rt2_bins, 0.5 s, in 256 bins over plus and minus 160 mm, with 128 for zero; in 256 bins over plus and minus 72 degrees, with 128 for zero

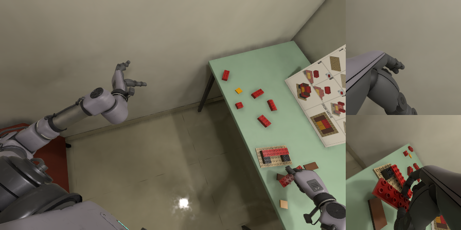R 511 -411 64, 35 -4 -94, 54 82 16, 15, tips 15 25 108, 23 66 109, 5 44 68, -12 41 60, -27 39 55. L 462 400 246, 83 -5 -56, -23 -94 -25, 96, tips 15 12 123, 26 -106 124, 5 -106 125, -16 -106 122, -40 -102 103. Base. Camera 206 31 832, 30 20 -93, 56 -83 0

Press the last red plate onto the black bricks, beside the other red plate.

0 164 172 117 137 128 90 255 128 130 127 128 126 128 128 128 126 128 129 126 128 129 127 128 128 128 128 128 128 0 128 128 128 128 128 128 128 128 128 128 128 128 128 128 128 128 128 128
